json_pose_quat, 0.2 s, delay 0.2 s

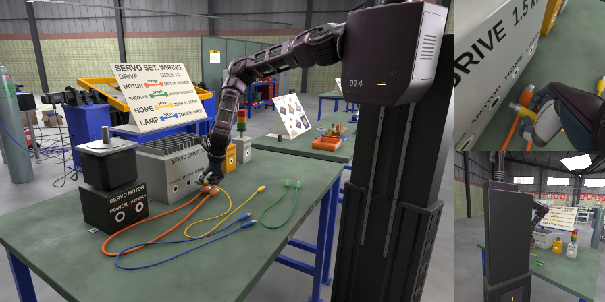R 323 -464 48, 62 -11 -77, -76 -31 -57, 5, tips 14 25 91, 15 48 92, 5 38 53, -9 36 47, -18 36 43. Base. Camera 808 360 471, -56 -78 -29, -81 59 -1
{"arm": {"position": [0.323, -0.464, 0.048], "rotation": [0.154, -0.751, 0.569, -0.299], "gripper": 0.005, "thumb": [0.014, 0.025, 0.091], "index": [0.015, 0.048, 0.092], "middle": [0.005, 0.038, 0.053], "ring": [-0.009, 0.036, 0.047], "little": [-0.018, 0.036, 0.043]}, "base": [0.000, 0.000, 0.000]}

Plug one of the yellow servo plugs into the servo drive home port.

{"arm": {"position": [0.339, -0.475, 0.043], "rotation": [0.187, -0.745, 0.568, -0.297], "gripper": 0.000, "thumb": [0.015, 0.040, 0.083], "index": [0.019, 0.032, 0.080], "ring": [-0.009, 0.036, 0.046]}}
